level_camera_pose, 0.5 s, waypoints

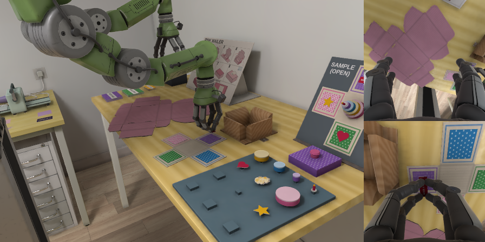R 52 424 921, 0 100 -1, -81 -1 -59, 0, tips 18 -6 146, 18 8 147, -18 9 147, -18 -11 148. L -71 227 1214, 0 100 0, 73 0 -69, 126, tips 18 74 147, 18 -74 147, -18 -74 147, -18 74 147. Base. Camera 476, -4 39 92, 99 10 0
R513606480500600499419499441000t500500500i500500500m500500500r500500500 L482557553500600500573500431126t500500500i500500500m500500500r500500500 B500500500

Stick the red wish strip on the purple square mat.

R513609480500600500419500441000t500501500i500495498m500494497r500508497
